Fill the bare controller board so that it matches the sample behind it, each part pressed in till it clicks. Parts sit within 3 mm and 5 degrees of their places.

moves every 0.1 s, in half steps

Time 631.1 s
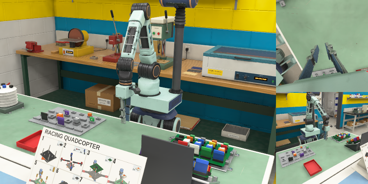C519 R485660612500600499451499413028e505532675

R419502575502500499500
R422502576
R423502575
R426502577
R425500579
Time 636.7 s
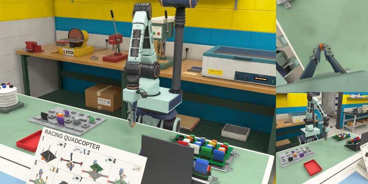C519 R499665612500600500451500413013e508532673

R605500465
R608500470
R609500477
R608498481
R610498487
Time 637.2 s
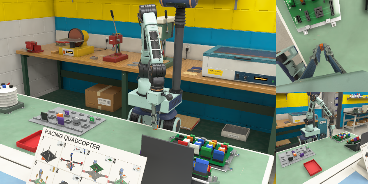C519 R529665605500600500451500413013e515534666

R611500493
R608504498
R599510502498500501500
R585516505e537512478
R553522504e527512479
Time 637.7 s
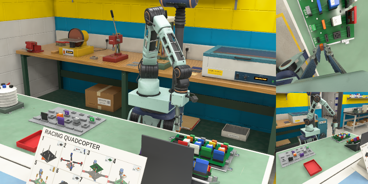C519 R557667605499600500451499413013e525537659

R524524502e513510482
R506516500e503506490
Re501500497
hold
hold
